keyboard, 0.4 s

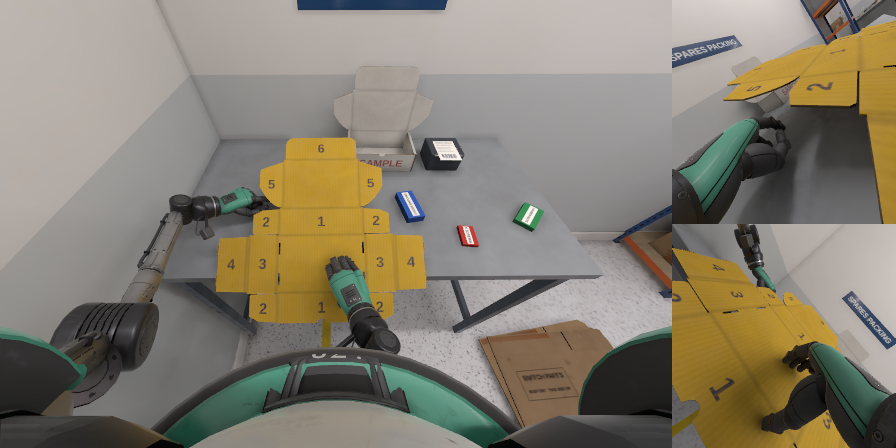R 10 558 230, -3 85 52, -44 -48 76, 84, tips 15 -3 124, 21 96 125, 4 96 126, -13 97 122, -28 97 106. L -242 565 473, 38 88 27, -72 47 -52, 0, tips 33 -78 95, 29 -110 121, 5 -40 64, -10 -38 58, -22 -37 55. Base. Head 0 52. Camera 1419, 0 80 60, 100 0 0

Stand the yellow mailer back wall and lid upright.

R> k2 x1 L> d44 f1 w30
